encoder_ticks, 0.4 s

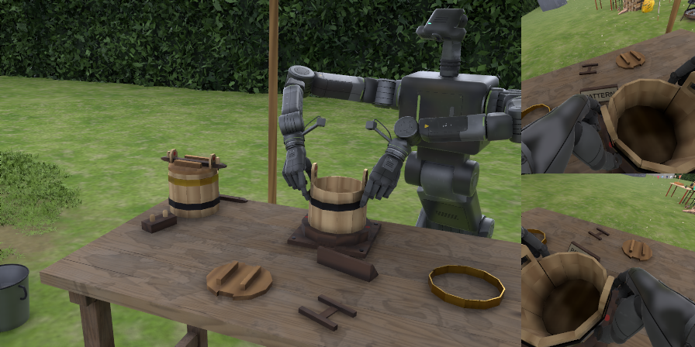R joints 107 47 -121 86 119 -34 18, 562 -190 136, -21 40 -89, 96 26 -11, 45, tips 11 6 124, 13 88 125, 6 43 72, -10 41 64, -21 40 58. L joints 96 22 -100 101 55 -66 114, 521 -30 139, 1 -41 -91, -96 -26 11, 45, tips 10 -5 124, 14 -88 125, 6 -43 72, -10 -41 65, -21 -39 59. Torso joints 283. Base. Camera 1748 568 638, -74 -60 -31, -63 78 0
3267,2586,674,3027,3396,1661,2255,45,11,6,124,13,88,125,6,43,72,-10,41,64,-21,40,58,3136,2294,907,3194,2670,1298,3349,45,10,-5,124,14,-88,125,6,-43,72,-10,-41,65,-21,-39,59,283,0,0,2048

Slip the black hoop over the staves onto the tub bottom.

3287,2599,638,3071,3358,1733,2273,41,16,8,125,16,85,125,6,43,72,-10,40,64,-21,40,57,3129,2293,887,3225,2589,1299,3408,42,15,-8,124,15,-85,126,6,-44,72,-10,-41,65,-21,-39,58,284,0,0,2048
